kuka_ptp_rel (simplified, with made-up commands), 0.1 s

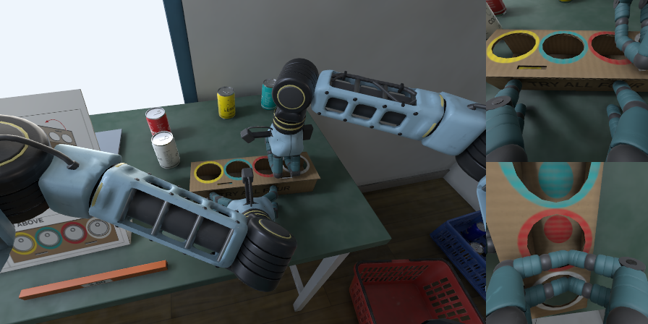R joints 86 47 -84 105 84 -92 62, 479 -179 43, 7 -1 -100, 99 -8 7, 0, tips 19 -3 108, 19 6 108, -19 6 108, -19 -4 108. L joints 95 -2 -109 115 -139 94 30, 408 -79 29, 76 -6 -64, -7 -100 0, 112, tips 19 67 130, 19 -66 131, -19 -67 131, -19 66 131. Torso joints 622. Base. Head -12 48. Camera 129 -17 471, 66 -14 -74, -21 -98 0

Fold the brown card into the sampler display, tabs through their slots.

R: PTP_REL {A1 -0.13, A2 0.39, A3 0.00, A4 0.68, A5 -0.61, A6 0.48, A7 0.28}
L: PTP_REL {A1 -0.01, A2 -0.02, A3 0.01, A4 0.04, A5 0.01, A6 0.05, A7 0.03}
